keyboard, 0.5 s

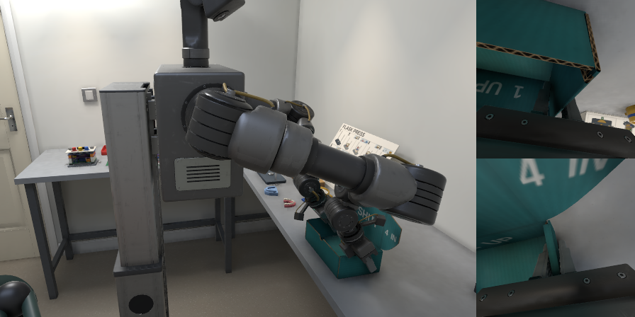R 382 595 803, 51 85 9, 23 -3 -97, 13. L 331 584 1004, 53 84 14, -23 -2 97, 19. Base. Camera 624, 0 32 95, 100 0 0

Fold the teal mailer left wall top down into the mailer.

R> a1 f2 l1 x1 L> f1 x1
